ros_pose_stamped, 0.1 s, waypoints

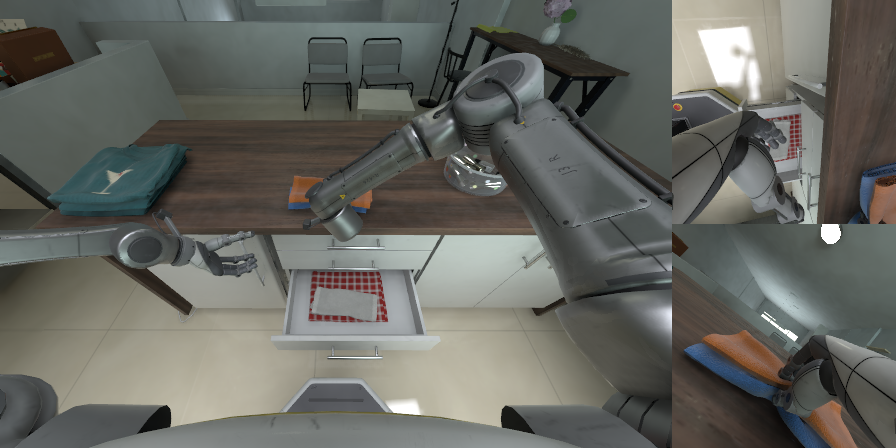R 682 23 881, 55 5 -83, 83 8 56, 8, tips 17 39 135, 25 63 137, 5 64 136, -12 56 131. L 490 240 875, 51 -82 -23, 12 -20 97, 89, tips 10 2 134, 25 -103 135, 6 -103 135, -12 -104 132. Base. Head 0 49. Camera 133 3 1379, 66 0 -75, 0 -100 0
right_pose: {position: {x: 0.6819, y: 0.0225, z: 0.8807}, orientation: {x: 0.642, y: 0.709, z: 0.214, w: 0.198}}
right_gripper: {position: 0.0078}
right_thumb: {thumb_x: 0.0166, thumb_y: 0.0393, thumb_z: 0.1347}
right_index: {index_x: 0.0246, index_y: 0.0630, index_z: 0.1367}
right_middle: {middle_x: 0.0054, middle_y: 0.0637, middle_z: 0.1364}
right_ring: {ring_x: -0.0117, ring_y: 0.0562, ring_z: 0.1311}
left_pose: {position: {x: 0.4905, y: 0.2396, z: 0.8749}, orientation: {x: 0.756, y: 0.215, z: 0.171, w: 0.595}}
left_gripper: {position: 0.0891}
left_thumb: {thumb_x: 0.0100, thumb_y: 0.0019, thumb_z: 0.1342}
left_index: {index_x: 0.0250, index_y: -0.1034, index_z: 0.1353}
left_middle: {middle_x: 0.0063, middle_y: -0.1034, middle_z: 0.1352}
left_ring: {ring_x: -0.0118, ring_y: -0.1043, ring_z: 0.1315}
base: {forward: 0.0000, left: 0.0000, turn_left: 0.000}
head: {pan: 0.001, tilt: 0.849}

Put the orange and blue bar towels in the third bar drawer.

right_pose: {position: {x: 0.6658, y: 0.0227, z: 0.8803}, orientation: {x: 0.649, y: 0.702, z: 0.214, w: 0.200}}
right_gripper: {position: 0.0009}
right_thumb: {thumb_x: 0.0225, thumb_y: 0.0823, thumb_z: 0.1117}
right_index: {index_x: 0.0207, index_y: 0.0357, index_z: 0.1236}
right_middle: {middle_x: 0.0053, middle_y: 0.0486, middle_z: 0.1293}
right_ring: {ring_x: -0.0113, ring_y: 0.0512, ring_z: 0.1288}
left_pose: {position: {x: 0.4904, y: 0.2393, z: 0.8748}, orientation: {x: 0.757, y: 0.219, z: 0.172, w: 0.591}}
left_gripper: {position: 0.0889}
left_thumb: {thumb_x: 0.0096, thumb_y: 0.0018, thumb_z: 0.1341}
left_index: {index_x: 0.0250, index_y: -0.1037, index_z: 0.1353}
left_middle: {middle_x: 0.0063, middle_y: -0.1035, middle_z: 0.1352}
left_ring: {ring_x: -0.0117, ring_y: -0.1044, ring_z: 0.1315}
base: {forward: -0.0005, left: -0.0004, turn_left: 0.000}
head: {pan: 0.014, tilt: 0.841}
